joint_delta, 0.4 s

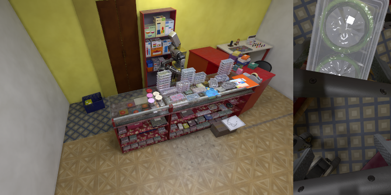R joints -27 9 -10 119 -162 72 -41, 267 -135 747, 25 32 -91, 79 -62 0, 110. L joints -9 10 -24 131 -158 104 -46, 265 74 854, 6 -34 -94, -99 -17 0, 100. Torso joints 474. Base. Camera 1205 2163 2359, -19 -71 -68, -96 29 -5

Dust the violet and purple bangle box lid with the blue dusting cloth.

L500500500500500501500494 B589500503
